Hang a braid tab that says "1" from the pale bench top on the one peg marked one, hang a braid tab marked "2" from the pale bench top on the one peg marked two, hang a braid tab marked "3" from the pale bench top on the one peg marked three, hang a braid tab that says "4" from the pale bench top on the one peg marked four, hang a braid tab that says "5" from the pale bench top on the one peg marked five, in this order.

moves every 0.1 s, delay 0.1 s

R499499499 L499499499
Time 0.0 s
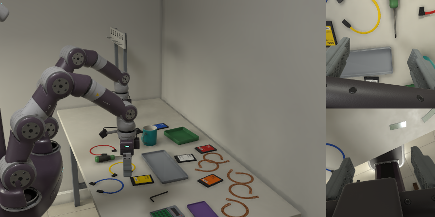C520 R470679567501600500508500400094e417586538 L452680678499600499492501600094e407588639

B502502496
B508508485
B517515470
B525521456
B532527444
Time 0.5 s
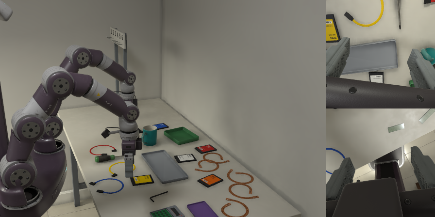C520 R473678564501600500502500400094e419586539 L463680677500600500498500600094e414588641

B538531435
B541533430
B542534428
B541534428
B538531433
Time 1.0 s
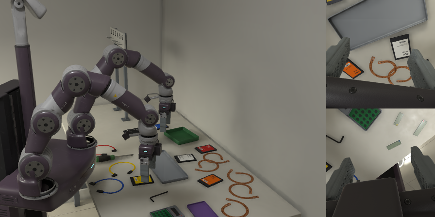C520 R492679556501600500477500403094e431586544 L509680667499600500523501597094e450588644

B534528441
B527523452
B519517465
B511510481
hold
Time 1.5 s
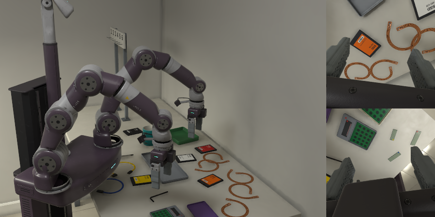C520 R502679546501600500460500408094e441586545 L540680652499600500540501592094e480588640

hold
hold
hold
hold
L504502500500501500462
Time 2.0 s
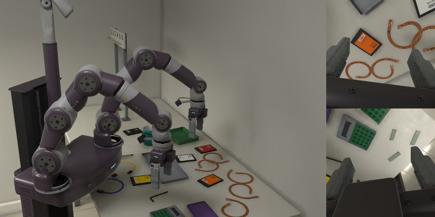C520 R502679546501600500460500409094e442586545 L540680652499600500541501591094e482588640

L509504501501503499500
L516507502502509499500
L521510503503516499500
L525512503504523498500
L528513503506528498500
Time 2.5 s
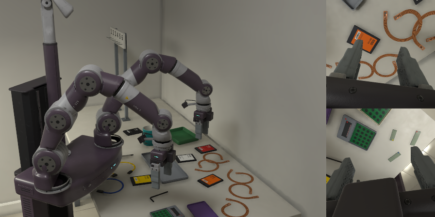C520 R502679546501600500460500409094e442586545 L548684653500600503556498583056e488592640

L530513504507532498500
L531514505508534497500
L532515505508535498500
L532516504509535499500
L531518504509535499500
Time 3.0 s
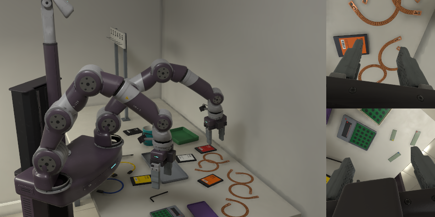C520 R502679546501600500460500409094e442586545 L565693656507599513593489535056e499602640

L529520504510535500500
L526523504510534501500
L523527503510534503500
L519530502509532504500
L515532502508529504500
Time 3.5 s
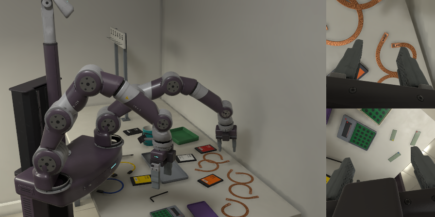C520 R502679546501600500460500409094e442586545 L581708658514596523594494466056e512619639

L510532502506520503500
L505531501503510502500
L502524500501504501500
L500515499
L499506499
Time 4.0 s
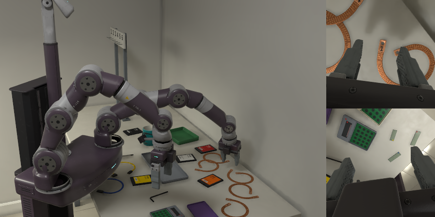C520 R502679546501600500460500409094e442586545 L584722659514596525586501448056e517629639

hold
hold
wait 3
L499498499
L498497499
hold
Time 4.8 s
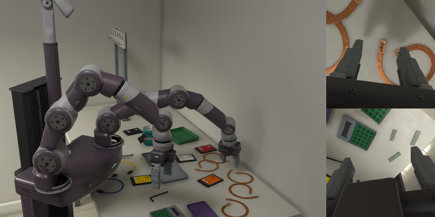C520 R502679546501600500460500409094e442586545 L584722658515596525586500448056e517630638

hold
hold
L500500500500500499467
L500502500
L500503500
L500504499
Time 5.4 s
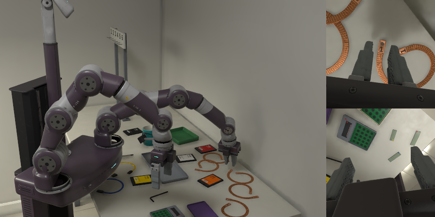C520 R502679546501600500460500409094e442586545 L584723658515596525586500448023e517631639

L500504499
L500504500
L500503500
L500504500
L500504500501501500500
